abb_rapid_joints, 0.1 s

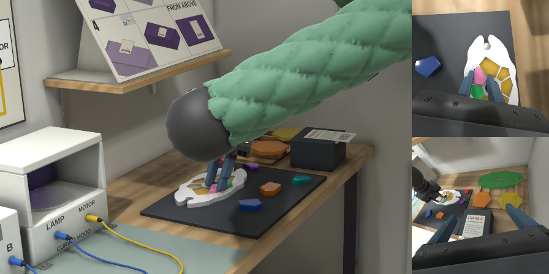R joints 104 -9 143 144 145 102 -156, 497 -382 188, 77 24 -59, 21 -97 -11, 110. L joints 62 19 -91 99 -133 102 142, 685 -34 36, 20 34 -92, 87 -49 0, 30. Torso joints 798. Camera 175 1313 578, 35 -89 -29, -93 -35 -4
T_ROB_R: MoveAbsJ [104.5,-9.0,143.3,144.1,144.7,101.7,-155.7], vmax, fine, tool0;
T_ROB_R: g_MoveTo 110.0;
T_ROB_L: MoveAbsJ [62.1,18.7,-91.4,98.9,-132.7,102.4,141.9], vmax, fine, tool0;
T_ROB_L: g_MoveTo 29.8;
Set_torso [797.8];

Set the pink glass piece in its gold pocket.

T_ROB_L: MoveAbsJ [62.1,18.7,-91.4,98.8,-132.7,102.4,141.9], vmax, fine, tool0;
T_ROB_L: g_MoveTo 44.8;
